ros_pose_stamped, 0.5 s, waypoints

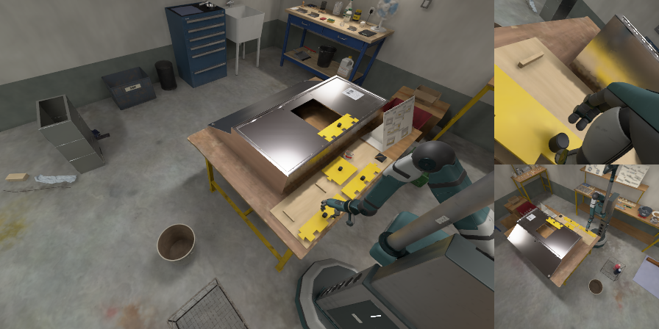R 49 414 83, 0 0 -100, 1 100 0, 39, tips 15 20 124, 23 74 125, 6 74 125. Base. Camera -649 356 1087, 45 45 -77, 75 -66 5
pose: {position: {x: 0.0491, y: 0.4144, z: 0.0825}, orientation: {x: -0.007, y: -1.000, z: 0.002, w: 0.002}}
gripper: {position: 0.0390}
thumb: {thumb_x: 0.0149, thumb_y: 0.0202, thumb_z: 0.1243}
index: {index_x: 0.0235, index_y: 0.0741, index_z: 0.1254}
middle: {middle_x: 0.0063, middle_y: 0.0744, middle_z: 0.1252}
base: {forward: 0.0000, left: 0.0000, turn_left: 0.000}

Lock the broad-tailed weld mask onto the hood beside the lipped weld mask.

pose: {position: {x: 0.0497, y: 0.4148, z: 0.0730}, orientation: {x: -0.008, y: -1.000, z: 0.002, w: 0.001}}
gripper: {position: 0.0375}
thumb: {thumb_x: 0.0149, thumb_y: 0.0223, thumb_z: 0.1242}
index: {index_x: 0.0233, index_y: 0.0737, index_z: 0.1254}
middle: {middle_x: 0.0063, middle_y: 0.0739, middle_z: 0.1247}
base: {forward: -0.0002, left: 0.0000, turn_left: 0.001}
